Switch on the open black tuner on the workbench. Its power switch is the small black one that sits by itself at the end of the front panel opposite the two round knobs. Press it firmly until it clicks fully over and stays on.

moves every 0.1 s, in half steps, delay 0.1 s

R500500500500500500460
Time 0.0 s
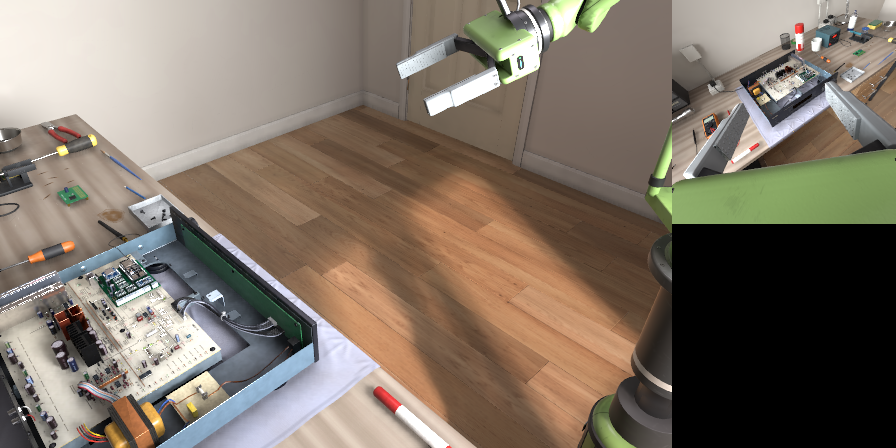C535 R524564419408537484479492598104

R496516497500498500460
R491542494500494498460
R484574489499490496460
R478598486499488494460
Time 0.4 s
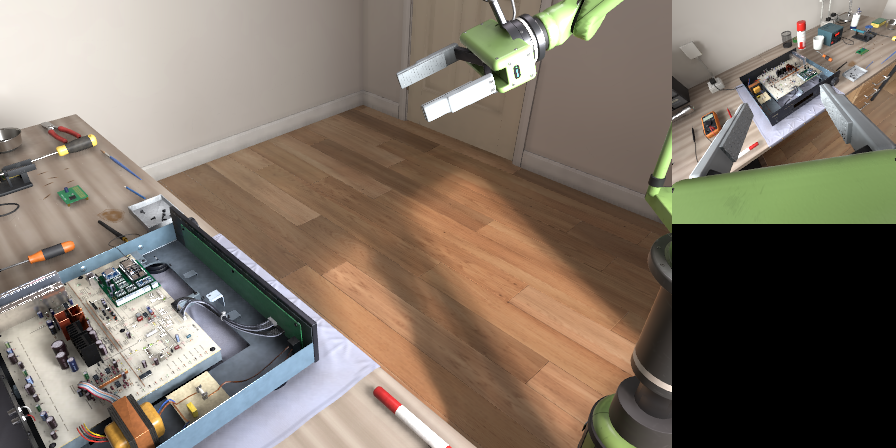C535 R522571419409538481476492597077

R472612483499486492460
R470616483501486492460
R471616481501484492460
R471616481501484492466
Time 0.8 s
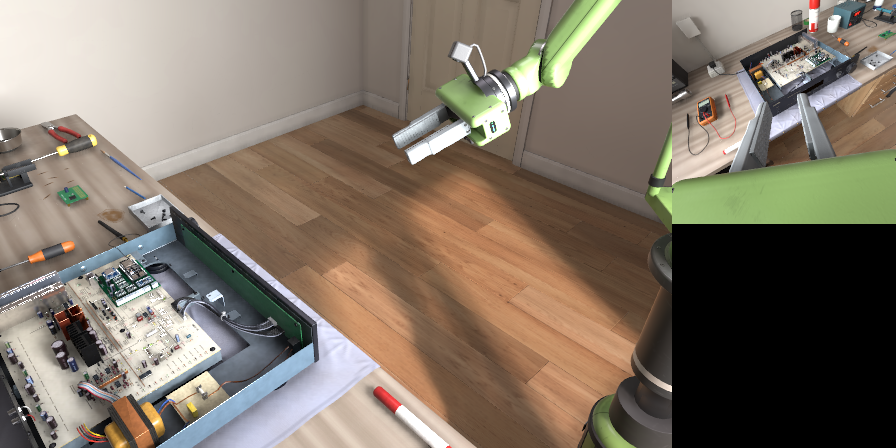C535 R517592415414542472467494594020

R469616479499484492500
R467614478499486492500
R465614476499486492500
R464612474501486492500
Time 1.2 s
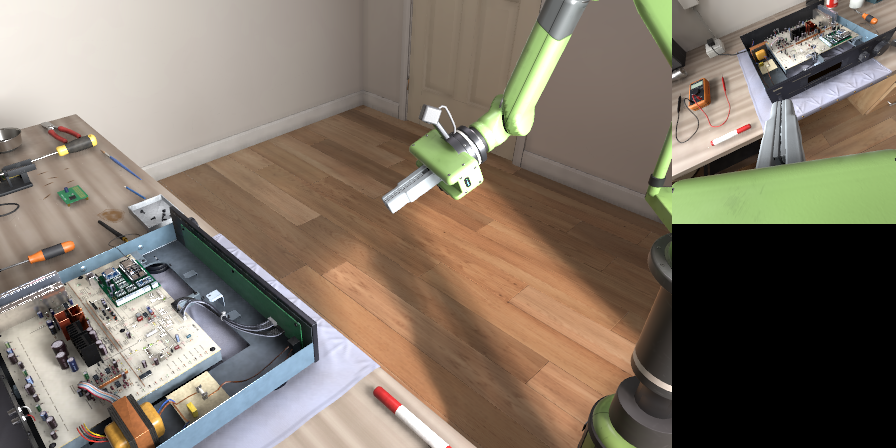C535 R511611412418546465458496591000

R460612471501484492500
R458608471501484492500
R453606466501484492500
R449602463499486492500
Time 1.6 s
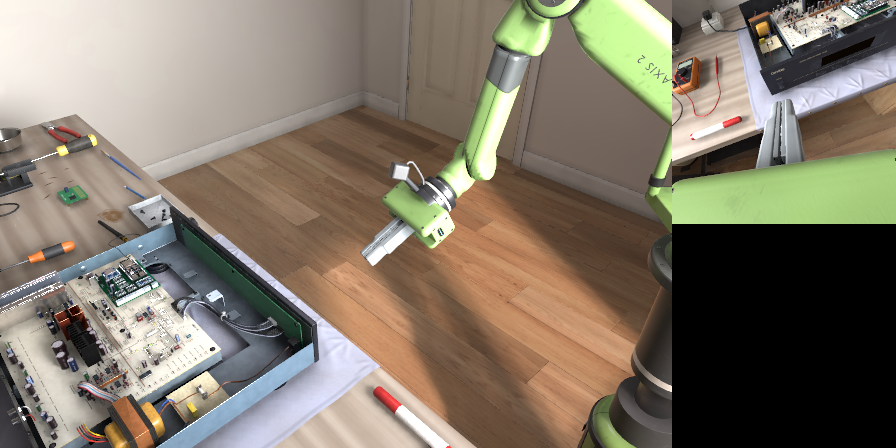C535 R504632406425550457449498586000

R453586464501488494500
R459566467501490494500
R473538477501494496500
hold
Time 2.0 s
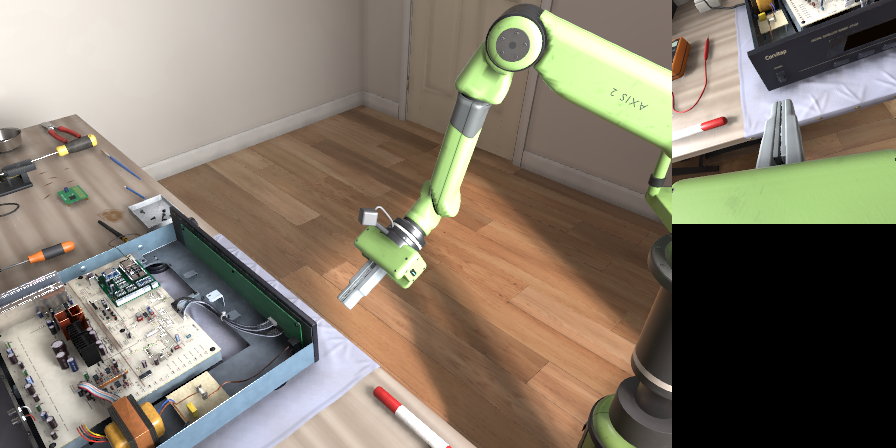C535 R495648400431553451442500581000

R498504500
hold
hold
R480516487
R460532473
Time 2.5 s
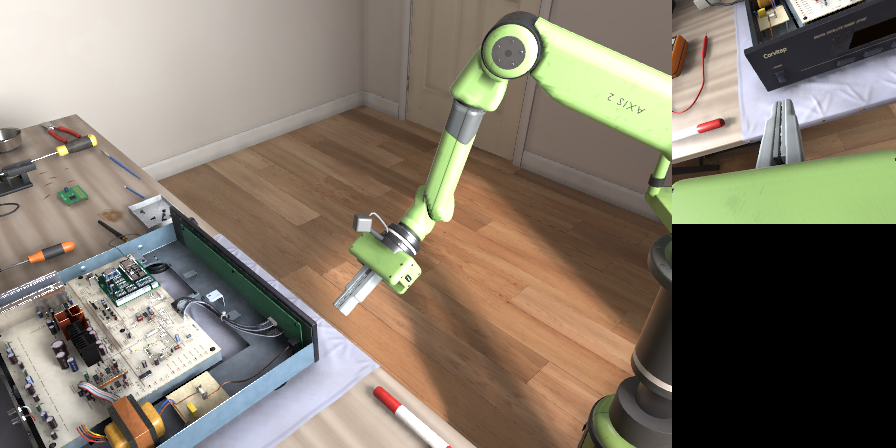C535 R494649399431553451442500581000

R449542463
R455536468
R465526476
R478516484
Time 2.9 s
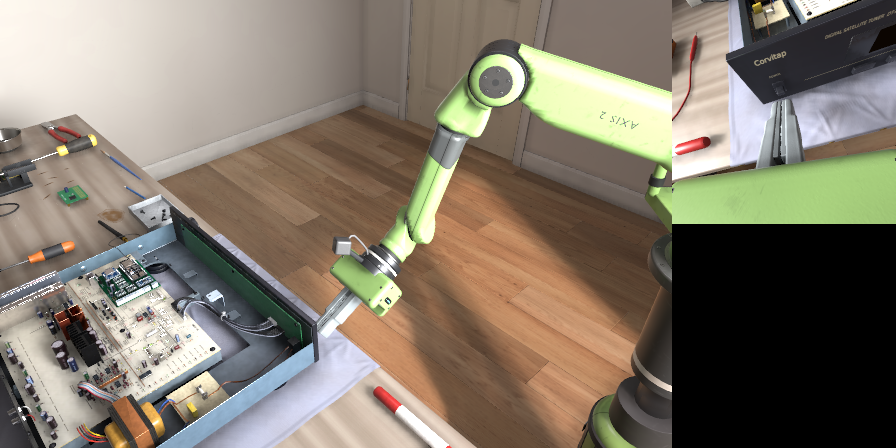C535 R485656393431553450442500581000

R489500494
R496486497
R498476500
R498472500
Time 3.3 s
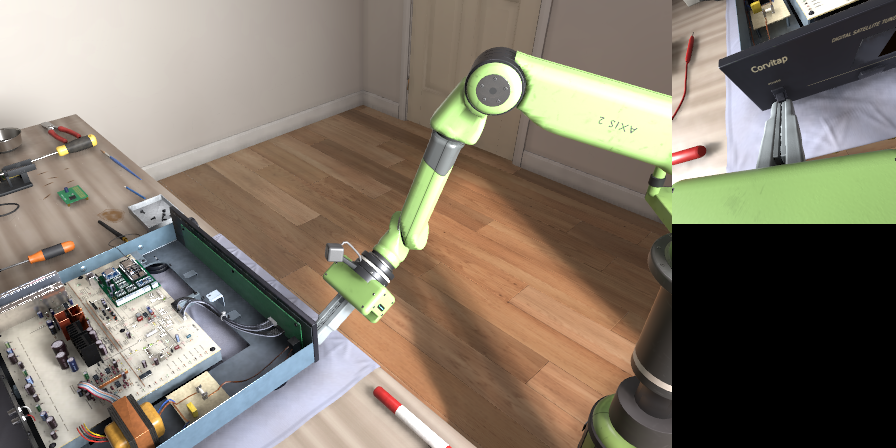C535 R484656392431554451442500581000

hold
R496484499
hold
hold
R503490507497500504540
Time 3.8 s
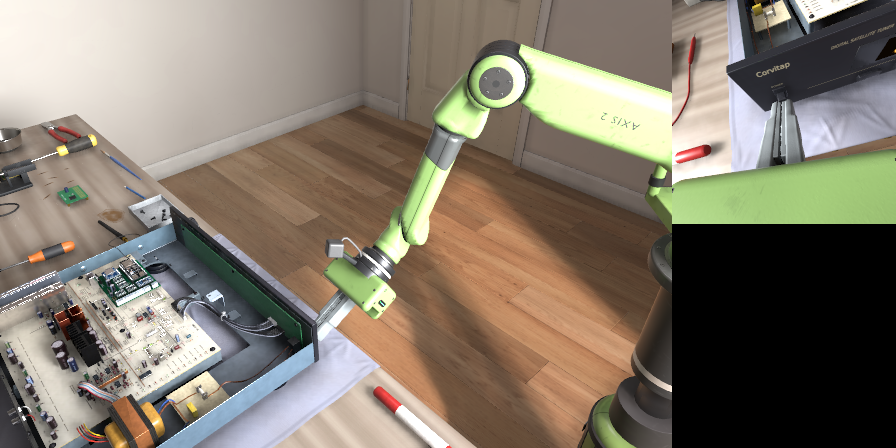C535 R484655392432555451442500581000

R515494519497500504540
R535490536499500504540
R555484549500500502540
R567466560500500500540
